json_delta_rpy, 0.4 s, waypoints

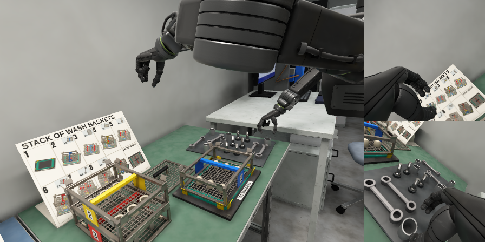R 358 -324 81, -6 20 -98, 96 29 0, 46, tips 13 10 104, 20 69 105, 5 68 105, -8 34 56, -18 33 51. L 559 278 430, 37 0 -93, -93 0 -37, 26, tips 13 -20 104, 20 -58 105, 6 -59 105, -9 -34 56, -18 -33 50. Base. Camera 97 729 502, 58 -75 -31, -80 -59 -8

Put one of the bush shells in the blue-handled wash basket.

{"right": {"position": {"x": -5.2, "y": 9.3, "z": -45.4}, "rotation": {"roll": 0.0, "pitch": 0.1, "yaw": 3.0}, "thumb": {"thumb_x": 0.1, "thumb_y": -0.2, "thumb_z": 0.0}, "middle": {"middle_x": 0.0, "middle_y": 0.1, "middle_z": 0.0}, "ring": {"ring_x": -0.1, "ring_y": 0.8, "ring_z": -0.4}, "little": {"little_x": 0.2, "little_y": 0.0, "little_z": 0.0}}, "left": {"position": {"x": 0.2, "y": -0.1, "z": -0.1}, "thumb": {"thumb_x": -0.2, "thumb_y": 0.2, "thumb_z": 0.0}, "index": {"index_x": 0.0, "index_y": 0.1, "index_z": 0.0}, "middle": {"middle_x": -0.6, "middle_y": 0.5, "middle_z": -0.1}, "ring": {"ring_x": -0.1, "ring_y": -0.2, "ring_z": 0.4}, "little": {"little_x": 0.0, "little_y": -0.3, "little_z": -0.4}}, "base": {"forward": 0.1, "left": -0.1, "turn_left": 0.0}}
